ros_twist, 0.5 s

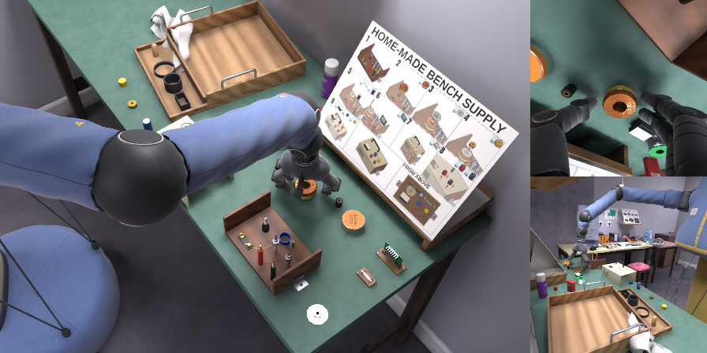R 880 -230 33, 13 23 -96, -87 50 0, 70, tips 0 -47 177, 15 46 178, -15 46 178. Base. Camera 608 -994 1159, 13 58 -80, 98 -22 0

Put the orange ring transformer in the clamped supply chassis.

twist: {linear: {x: 0.000, y: 0.000, z: -0.005}, angular: {x: 0.00, y: 0.00, z: 0.00}}
gripper: {position: 0.049}
thumb: {thumb_x: 0.000, thumb_y: 0.025, thumb_z: 0.001}
index: {index_x: 0.000, index_y: -0.023, index_z: 0.001}
middle: {middle_x: 0.000, middle_y: -0.023, middle_z: 0.001}
cmd_vel: {linear: {x: 0.000, y: 0.000}, angular: {z: 0.000}}
